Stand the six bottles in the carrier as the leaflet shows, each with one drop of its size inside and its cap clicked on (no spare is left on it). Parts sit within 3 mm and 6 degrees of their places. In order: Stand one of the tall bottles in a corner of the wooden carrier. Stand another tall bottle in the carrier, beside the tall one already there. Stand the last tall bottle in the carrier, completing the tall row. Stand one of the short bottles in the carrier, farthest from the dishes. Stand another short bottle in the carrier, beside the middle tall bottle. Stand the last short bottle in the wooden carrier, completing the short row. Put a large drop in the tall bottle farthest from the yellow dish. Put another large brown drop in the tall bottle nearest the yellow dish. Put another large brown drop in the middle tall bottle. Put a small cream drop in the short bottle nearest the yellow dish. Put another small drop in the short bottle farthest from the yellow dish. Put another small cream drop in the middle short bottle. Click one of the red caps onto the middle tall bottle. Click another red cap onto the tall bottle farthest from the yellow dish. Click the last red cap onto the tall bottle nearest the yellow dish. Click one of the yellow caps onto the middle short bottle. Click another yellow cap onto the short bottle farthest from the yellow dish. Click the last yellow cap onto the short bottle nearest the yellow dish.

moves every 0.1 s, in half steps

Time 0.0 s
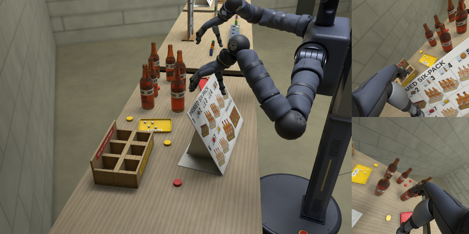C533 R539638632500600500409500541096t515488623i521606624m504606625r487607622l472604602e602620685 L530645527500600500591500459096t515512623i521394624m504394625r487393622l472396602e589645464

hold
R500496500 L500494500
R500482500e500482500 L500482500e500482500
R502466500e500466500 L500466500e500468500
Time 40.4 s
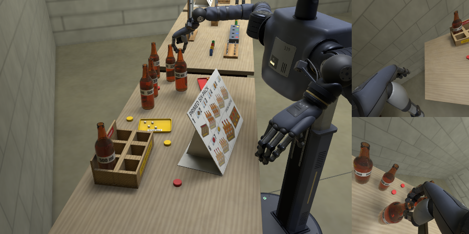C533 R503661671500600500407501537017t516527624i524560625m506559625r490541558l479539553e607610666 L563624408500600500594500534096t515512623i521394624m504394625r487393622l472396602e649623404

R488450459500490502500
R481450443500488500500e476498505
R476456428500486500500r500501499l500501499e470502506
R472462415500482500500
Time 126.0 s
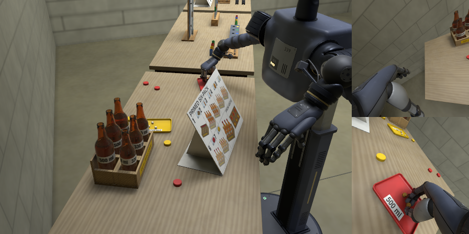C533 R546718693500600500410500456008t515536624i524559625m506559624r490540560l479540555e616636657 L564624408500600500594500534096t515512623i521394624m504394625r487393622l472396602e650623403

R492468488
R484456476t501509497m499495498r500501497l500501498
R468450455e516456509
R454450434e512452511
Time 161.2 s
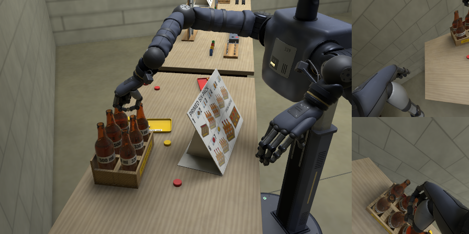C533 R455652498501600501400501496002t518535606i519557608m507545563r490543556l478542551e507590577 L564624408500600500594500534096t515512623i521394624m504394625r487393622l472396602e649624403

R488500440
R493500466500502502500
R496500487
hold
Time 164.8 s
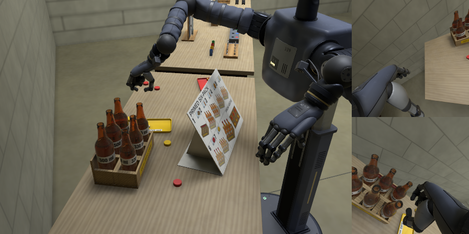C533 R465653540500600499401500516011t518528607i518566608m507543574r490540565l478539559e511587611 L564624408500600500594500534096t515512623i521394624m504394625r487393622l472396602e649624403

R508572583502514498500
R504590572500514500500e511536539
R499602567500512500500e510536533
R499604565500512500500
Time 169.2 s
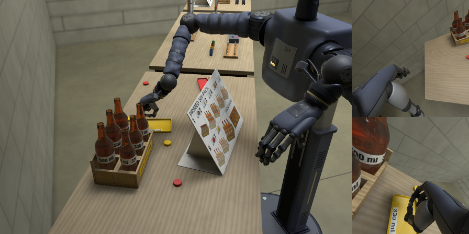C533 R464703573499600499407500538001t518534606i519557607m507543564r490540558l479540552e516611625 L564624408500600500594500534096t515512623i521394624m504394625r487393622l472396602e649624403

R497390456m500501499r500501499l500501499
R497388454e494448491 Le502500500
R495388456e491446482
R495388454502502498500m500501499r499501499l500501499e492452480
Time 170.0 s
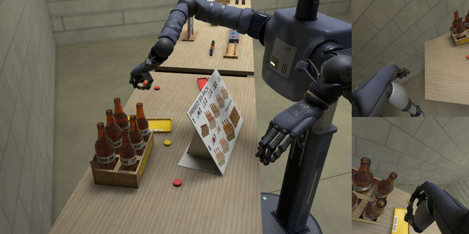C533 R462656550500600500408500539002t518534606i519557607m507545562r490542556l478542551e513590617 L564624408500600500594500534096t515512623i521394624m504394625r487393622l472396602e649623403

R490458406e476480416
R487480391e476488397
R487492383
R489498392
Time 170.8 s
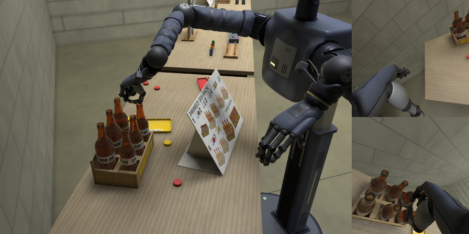C533 R458652514500600501408500539002t518534606i519557607m507545562r490542556l478542551e507590580 L564624408500600500594500534096t515512623i521394624m504394625r487393622l472396602e649623403

hold
R500500500
hold
R500502500
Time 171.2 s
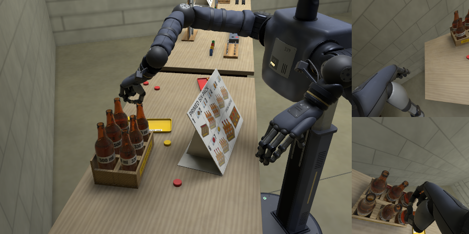C533 R458652513500600500408500539002t518534606i519557607m507545562r490542556l478542551e507590580 L564624408500600500594500534096t515512623i521394624m504394625r487393622l472396602e649623403

R500512500
R498524498
R497536495e500512492
R495544493
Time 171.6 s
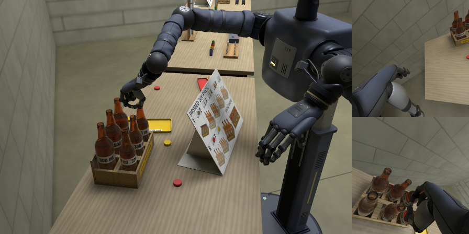C533 R458658513500600500408500538002t518534606i519557607m507545562r490542556l478542551e507592578 L564624408500600500594500534096t515512623i521394624m504394625r487393622l472396602e649623403

R497542495
R498534498
R500524498
R500514500
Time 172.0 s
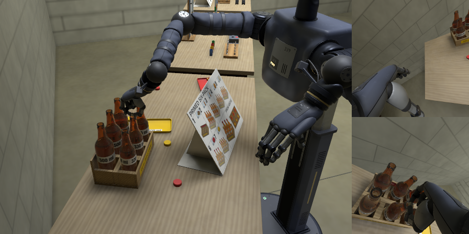C533 R457665512500600501408500538002t518534606i519557607m507545562r490542556l478542551e506596577 L564624408500600500594500534096t515512623i521394624m504394625r487393622l472396602e649623403

hold
hold
hold
Rt500502499i500497498
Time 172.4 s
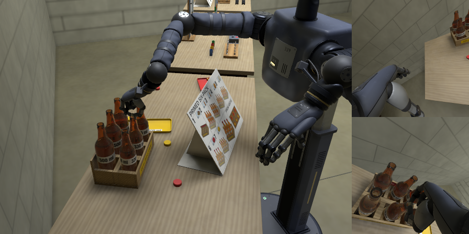C533 R457665512500600500408500538002t518534606i519557607m507545562r490542556l478542551e506597576 L564624408500600500594500534096t515512623i521394624m504394625r487393622l472396602e649623403

R500498500t499500500i500499500
Rt500498500i500501500
R500498500t500497501i500503500
R500492500t501496500i500504499
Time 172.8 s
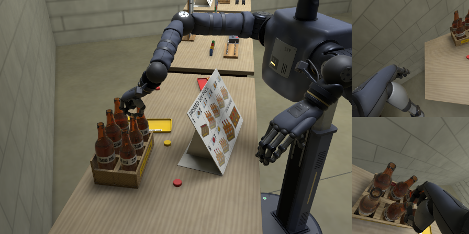C533 R457665512500600500408500539005t517532606i518559608m507545562r490542556l478542551e506597576 L564624408500600500594500534096t515512623i521394624m504394625r487393622l472396602e649623403

R502484502t500492501i499509500m500499503r500499502l500499501
R502470509t499487500i498516500m500499506r501497503l501498505
R505458517500504500500t497484507i497521509m500500506r500499506l500499503
R512456541500508500500t498483515i498524518m500500506r500500504l501499505e502466539
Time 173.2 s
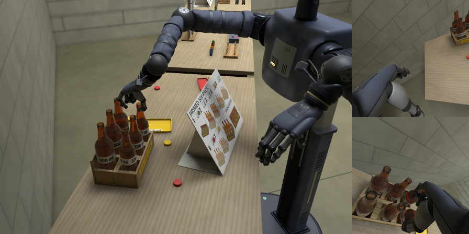C533 R458658515500600500408500540032t516516612i515581615m507544569r490540561l478541555e506594579 L564624408500600500594500534096t515512623i521394624m504394625r487393622l472396602e649623403

R519462567500512500500t500476516i499521515m500500505r500500503l501499504
R526474595500516500500m500499504r500500502
R528490612500518498500t500490502i500506500r500500502l500500502
R523506619500520498500t499496500i500503500r500500502l500500501e513496597
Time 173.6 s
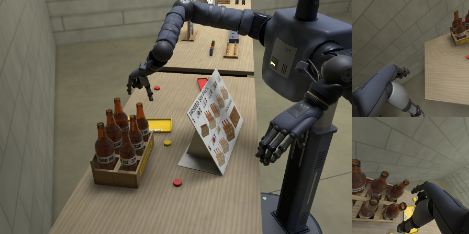C533 R463653533499600500413499550061t516495625i515598625m507543573r490540564l479539558e508589597 L564624408500600500594500534096t515512623i521394624m504394625r487393622l472396602e649623403

R517522620500522498500m500500501r500500502e518500591
R511536618500522498500r500500502
R505544615500522500500l500500501
R505548617500522500500
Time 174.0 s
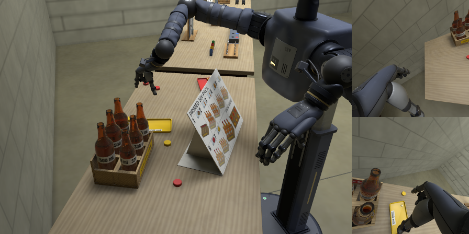C533 R466661562499600499424500565064t515493625i515600625m507543574r490540566l478539560e512591617 L564624408500600500594500534096t515512623i521394624m504394625r487393622l472396602e649623403

R505550617500522498500e532524574
R505550617502520498500e537518571
R503548615502520500500e539522567
R503548615500522500500e542522564
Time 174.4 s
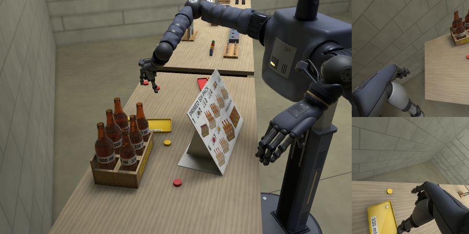C533 R467672589500600500436500577064t515493625i515600625m507543574r490540566l478539560e521597633 L564624408500600500594500534096t515512623i521394624m504394625r487393622l472396602e649623403

R505548615500522500500e543520558
R505548615502522500500e543520551
R503548615500522500500e543520548
R503548615500520500500e541518541
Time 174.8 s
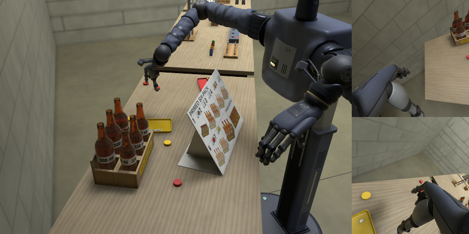C533 R468682611500600500448500585064t515493625i515600625m507543574r490540566l478539560e530601645 L564624408500600500594500534096t515512623i521394624m504394625r487393622l472396602e649623403

R505548615502520500500e536514534
R505548615502522500500e533516529
R503548615500522500500e534524525 Le500500500
R503548615500520500500e527520520
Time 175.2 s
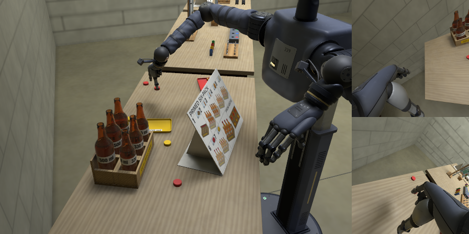C533 R469694640501600500464500593064t515493625i515600625m507543574r490540566l478539560e538606652 L564624408500600500594500534096t515512623i521394624m504394625r487393622l472396602e649623403

R505548617500520502500
R505548615500522502500
R506546613502522500500
R504542603502518500500
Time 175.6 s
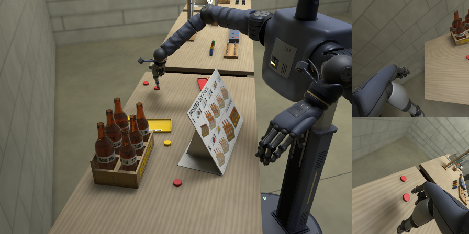C533 R470705666500600500479500598064t515493625i515600625m507543574r490540566l478539560e540609653 L564624408500600500594500534096t515512623i521394624m504394625r487393622l472396602e649623403

R503536586500516500500
R502524562500512500500
R501514535502506500500
R501506516
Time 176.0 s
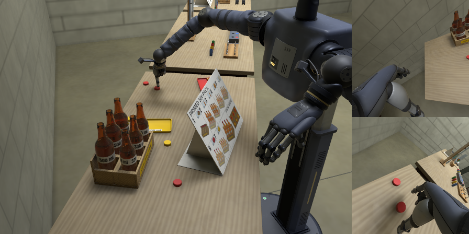C533 R471710678500600500487500599064t515493625i515600625m507543574r490540566l478539560e538612651 L564624408500600500594500534096t515512623i521394624m504394625r487393622l472396602e649623403

hold
hold
hold
hold
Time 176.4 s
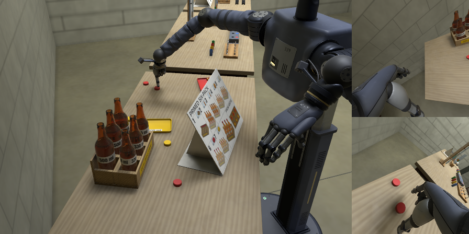C533 R471710678500600500487500599064t515493625i515600625m507543574r490540566l478539560e538612651 L564624408500600500594500534096t515512623i521394624m504394625r487393622l472396602e649623403

Ri501501500m499500504
Rt500498499i504503499m498505522
Rt500496499i507505499m498528544
Rt500495499i506505499m501552543
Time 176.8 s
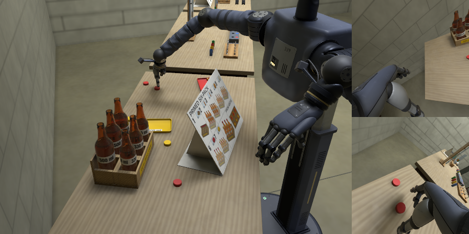C533 R471710678500600500487500599076t515490624i521603625m505559612r490540566l478539560e538612651 L564624408500600500594500534096t515512623i521394624m504394625r487393622l472396602e649623403

Ri504504499m502551524
Rm501535505
Rm500516500
hold
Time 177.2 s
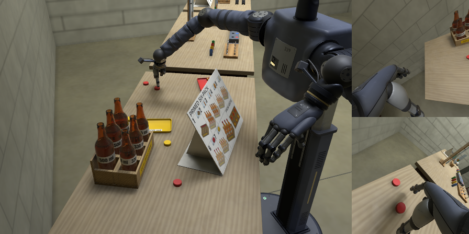C533 R471710678500600500487500599096t515488623i524605624m506605625r490540566l478539560e538612651 L564624408500600500594500534096t515512623i521394624m504394625r487393622l472396602e649623403

Rm500502500
R500506500t500511501i500493501m500493500
R498520500t500517501i500488501m500488500
R496534497t500515501i500487500m500488500
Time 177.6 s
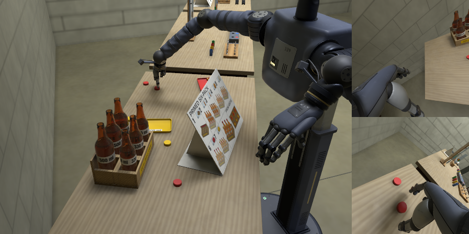C533 R470713678500600500486500599080t515502624i523595626m506597625r490540566l478539560e537614650 L564624408500600500594500534096t515512623i521394624m504394625r487393622l472396602e649623403

R496540499t500512500i500489500m500488500
R498538500t500514500i500489500m500488500
R500526500t500514500i500488500m500488500
R500512500t500512500i500489500m500488500
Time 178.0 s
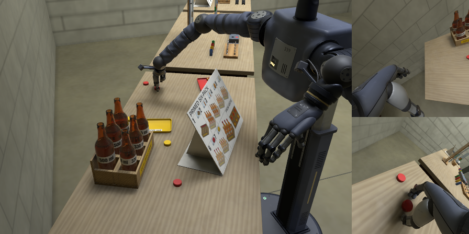C533 R470720678500600500487500599048t515518625i523580626m506581625r490540566l478539560e534618646 L563624408500600500594500534096t515512623i521394624m504394625r487393622l472396602e649623403

R500504500t500509500i500488500m500488500
Rt500509500i500488500m500488500
Rt500504500i500494500m500494500
R500502500t501512497i500493498m500494498r500501498l501500498
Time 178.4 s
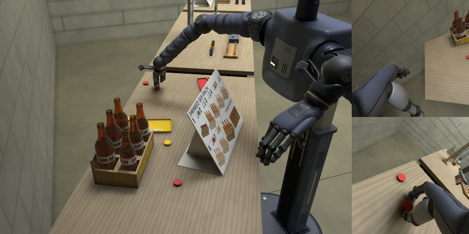C533 R470720678500600500487500599030t515524625i524569626m506569625r490540566l478539560e533619646 L564624408500600500594500534096t515512623i521394624m504394625r487393622l472396602e649623403

Rt502523493i499489497m500490496r500500497
Rt503527490i498486496m500488495r500500497l501500497
Rt503525491r500500497
Rt503525491i498485496m499488496r500500497l500500498
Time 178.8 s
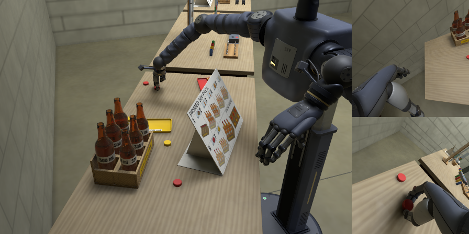C533 R470720678500600500487500599025t515528624i524568625m506568624r490540562l479540557e533619646 L564624408500600500594500534096t515512623i521394624m504394625r487393622l472396602e649623403

Rr500500497l500500498
Rr500500497l500500498
hold
Rr500501497l500501498
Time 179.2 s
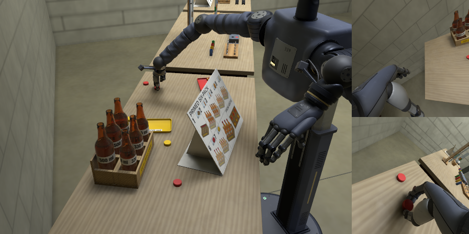C533 R470720678500600500487500599025t515528624i524568625m505567624r490540559l479540554e533619646 L564624408500600500594500534096t515512623i521394624m504394625r487393622l472396602e649623403

R500494500
R500486500
R498470491500498500500t502525491i498484495r499501499l500501498
R496456479500496500500
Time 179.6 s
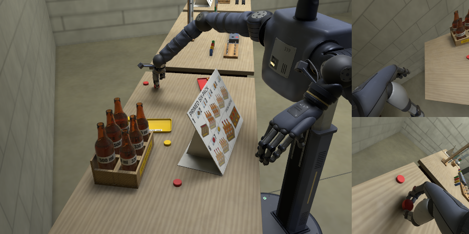C533 R470716676500600500485500599025t515528624i524568625m505567625r490541557l478541552e535616648 L563624408500600500594500534096t515512623i521394624m504394625r487393622l472396602e649623403

R493446456500488500500
R489440433500482500500r500502499
R485440411500476500500
R482444398498472500500
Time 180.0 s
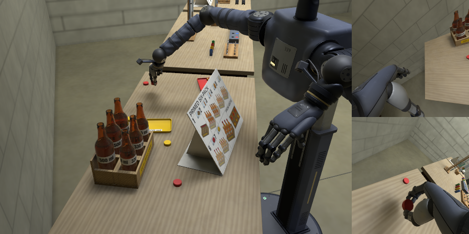C533 R467703660500600500470500596025t515528624i524568625m505567625r490543556l478542551e539610652 L564624408500600500594500534096t515512623i521394624m504394625r487393622l472396602e649623403

R481444392498472500500
R479444392500472500500e493482496
R479444392500470500500e482482488
R481444392500470500500
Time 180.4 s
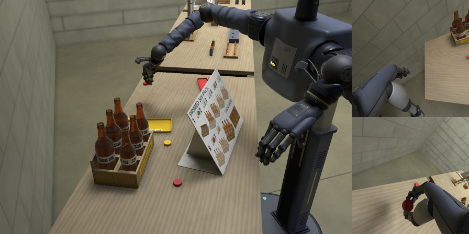C533 R462690636500600500450499587025t515528624i524568625m505567625r490543556l478542551e538607652 L564624408500600500594500534096t515512623i521394624m504394625r487393622l472396602e649623403

R483444392498472500500
R481444392498472500500
R481446392500470498500
R481446392500470498500
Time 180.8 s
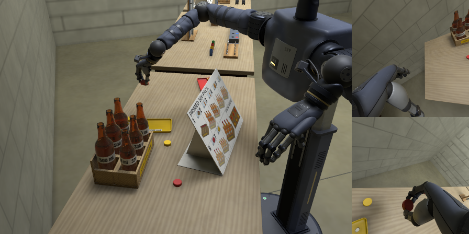C533 R458677612500600501432500573025t515528624i524568625m505567625r490543556l478542551e532604647 L564624408500600500594500534096t515512623i521394624m504394625r487393622l472396602e649623403

R479444392500472500500e463480462
R479444394500472500500e463474460
R479446392498470500500e460478453
R479448392498470500500e461482449
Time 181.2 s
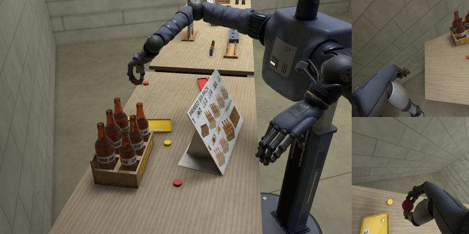C533 R453665587500600500417500556025t515528624i524568625m505567625r490543556l478542551e524600638 L564624408500600500594500534096t515512623i521394624m504394625r487393622l472396602e650623403

R479450392500472500500e462476443
R477450391500472500500
R475448391500470500500
R475452389498470500500
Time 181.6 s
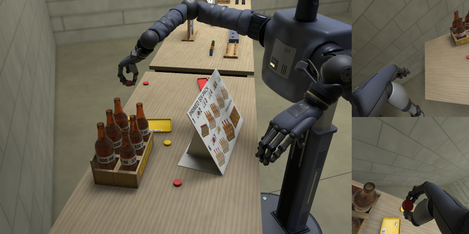C533 R448654563500600501407500536025t515528624i524568625m505567625r490543556l478542551e515595624 L564624408500600500594500534096t515512623i521394624m504394625r487393622l472396602e649623403

R475460389498472502500
R474470389500472502500e471486421
R470482386500472500500e473488411
R466490385500472500500e478496406
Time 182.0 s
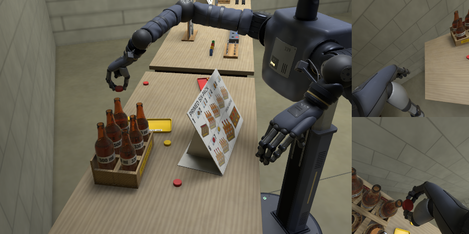C533 R441648538501600500401501515025t515528624i524568625m505567625r490543556l478542551e509592606 L564624408500600500594500534096t515512623i521394624m504394625r487393622l472396602e649623403

R468494394500474502500
R472494407498476502500
R479496432498482502500
R488498461500490502500
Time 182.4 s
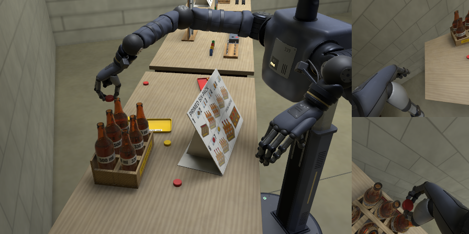C533 R436647519500600500400500499025t515528624i524568625m505567625r490543556l478542551e506594588 L564624408500600500594500534096t515512623i521394624m504394625r487393622l472396602e649623403

R493498482500496502500
hold
hold
hold
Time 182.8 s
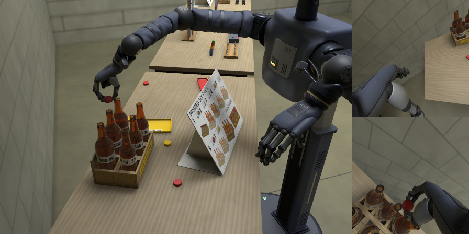C533 R435647518500600500400500498025t515528624i524568625m505567625r490543556l478542551e506594585 L564624408500600500594500534096t515512623i521394624m504394625r487393622l472396602e649623403

hold
hold
R501500504
hold
